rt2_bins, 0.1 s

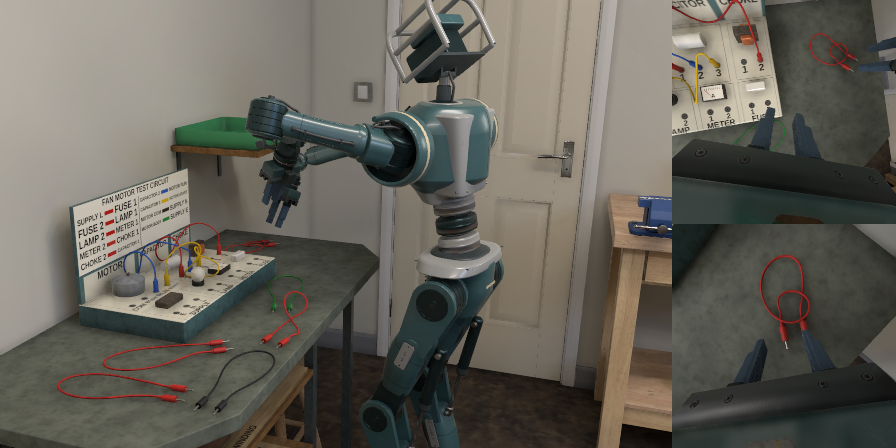R 632 -56 83, 17 38 -91, 92 -40 1, 50. L 458 181 231, 43 -5 -90, -13 -99 0, 26. Base. Camera -756 1700 701, 53 -81 -27, -83 -55 1

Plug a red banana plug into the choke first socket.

0 128 129 124 128 128 128 197 128 128 128 128 128 128 195 128 128 128
